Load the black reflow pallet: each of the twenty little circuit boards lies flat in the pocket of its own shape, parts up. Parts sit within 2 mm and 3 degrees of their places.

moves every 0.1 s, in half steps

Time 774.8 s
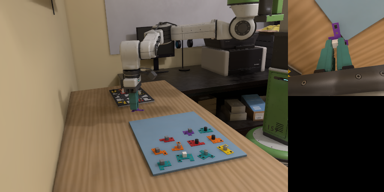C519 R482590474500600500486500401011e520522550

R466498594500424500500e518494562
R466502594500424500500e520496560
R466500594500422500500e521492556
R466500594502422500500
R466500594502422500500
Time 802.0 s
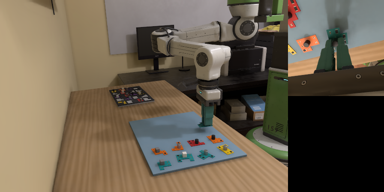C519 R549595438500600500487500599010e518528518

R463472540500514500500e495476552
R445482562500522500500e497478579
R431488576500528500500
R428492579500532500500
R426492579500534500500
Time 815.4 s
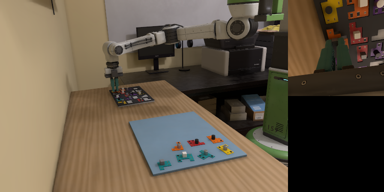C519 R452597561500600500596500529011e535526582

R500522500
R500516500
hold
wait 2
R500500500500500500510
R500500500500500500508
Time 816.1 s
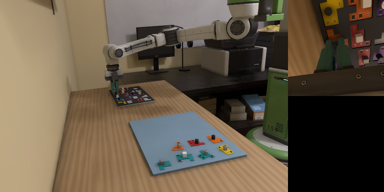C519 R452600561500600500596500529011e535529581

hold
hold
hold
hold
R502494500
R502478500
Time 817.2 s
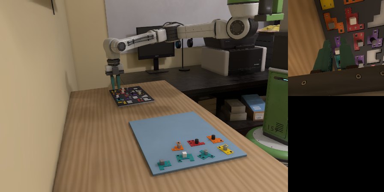C519 R456592553500600500596500528019e536523583

R548490394e496494497
R548492394498504500500e491494490
R548496394e490500486
R548496394498504500500e485500479
R550500393500504498500e482504473
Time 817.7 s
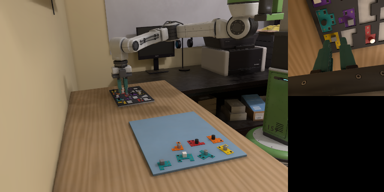C519 R468590526500600500597500525019e534522581

R548498394500504498500e477500466
R548498394500504500500e474502459
R548498394e473502455
R548498393498504500500e470502446
R546500394e472504447
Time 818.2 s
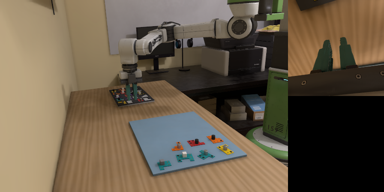C519 R481590498500600500598500521019e527523570

R546498394500504500500e472502439
R548500394e473508433
R548498393500504500500e474502427
R548502394e476506423
R548500394498504500500e479506419
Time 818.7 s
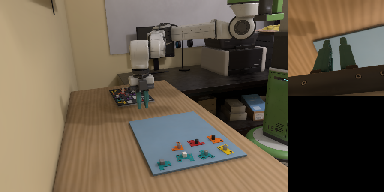C519 R493590470500600501598500518019e520524551

R548498394498504500500e482504414
R548500396500504500500e486504413
R548500394500504500500e491504409
R548502394e496508404
R548504394500502500500e501504399
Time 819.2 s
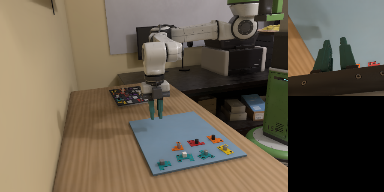C519 R506590442500600500599500515019e517525527

R548504394500504500500e507504400
R548506394498504500500e512504403
R545508398498504500500
R542512408
R532520430500502500500
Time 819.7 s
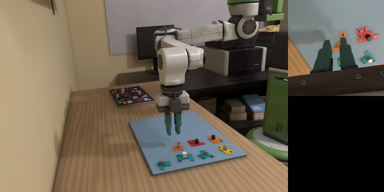C519 R518592416500600500599500512019e521527501

R520522455
R510516479
hold
hold
hold
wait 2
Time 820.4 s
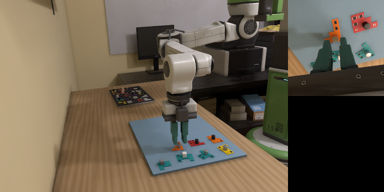C519 R520596410500600500599500511019e523529495

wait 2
R500512502
R500524500
R500524500
R500516500
hold
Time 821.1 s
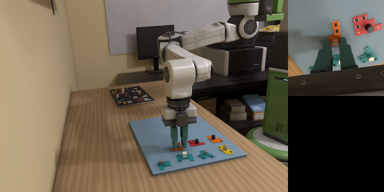C519 R520600410500600500599500511019e523532495

R500502500
hold
R500500500500500502488
hold
hold
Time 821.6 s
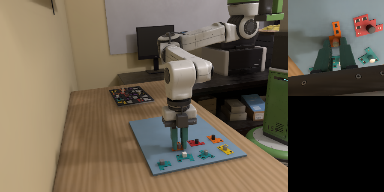C519 R520600410500600500599500511019e523532495

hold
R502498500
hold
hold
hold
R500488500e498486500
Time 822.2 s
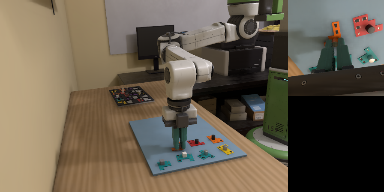C519 R520600410500600500599500511010e523532495

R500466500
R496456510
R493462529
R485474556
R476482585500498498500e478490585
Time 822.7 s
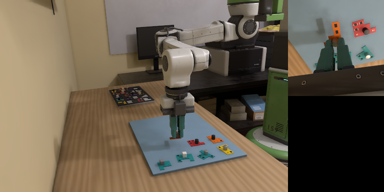C519 R519592416499600500599501511012e521527502

R471488603500496498500e477486600
R470492608e484490609
R471496611500496500500e490494608
R469494610500496500500
R471498611502496500500
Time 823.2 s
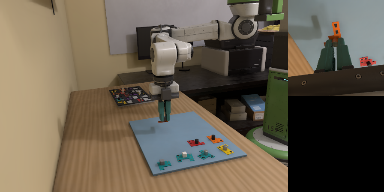C519 R511590443500600499599500515010e517525530

R470496608502496500500
R470498608e516494600
R470500608500496498500e520488597
R472500609
R472500609500496500500
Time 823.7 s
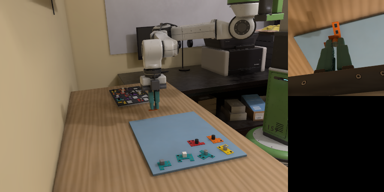C519 R504590469500600500598500518010e522524556

R470498608500496500500
R470498608502496500500e539492584
R470500608502496500500e540488576
R469500610e543488572
R469500610500496500500e547496571
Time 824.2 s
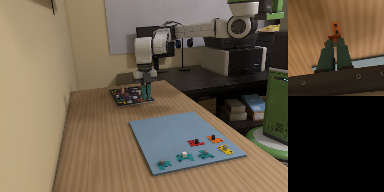C519 R495590501500600500598500521010e532522578

R470500608500496500500e546494564
R470500608500496500500e547496559
R470500608502496500500e546498552
R469498610e543492546
R472506609500498500500e542498541
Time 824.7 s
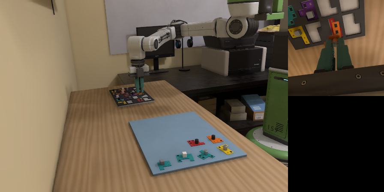C519 R487590529500600500597500525010e544521593

R470504608500496500500e537496535
R470504608e534496530
R470508607502496500500e531502523
R471508603e527506521
R476514585500496500500e518508513
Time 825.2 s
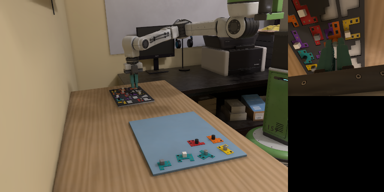C519 R479591557500600500596500528010e553521600

R486526560500498500500e511516508
R490516533e504508503
R496510513
hold
hold
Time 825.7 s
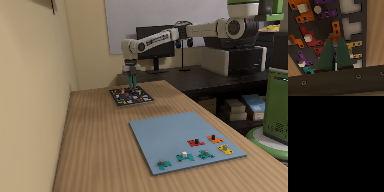C519 R477595566500600500596500529010e554523601

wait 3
R500500498
hold
R502500498
hold
R500500500
hold
R500502500
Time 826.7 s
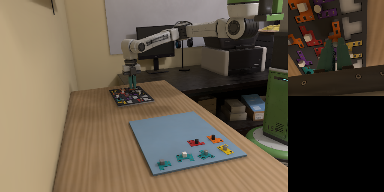C519 R477596566500600500596500529010e554524601

R500512500500498500500
R500524500
R500524500500498500500
R500516500
hold
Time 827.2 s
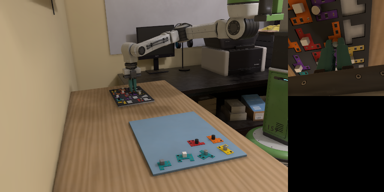C519 R477600566500600500595500530010e554526601

hold
hold
R502500500500500500510
R502500500500500500508
hold
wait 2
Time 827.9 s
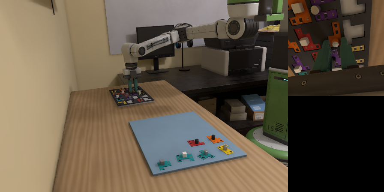C519 R477601566500600500595500530018e554527601

R500498500
R500486500
R500466500
R504458490
R511464473e496472499
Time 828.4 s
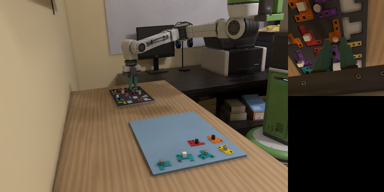C519 R477595565500600500595500530018e554524601

R521474447
R532482418500502500500
R539488401
R540490395e475496480
R542494395500502500500e470496475
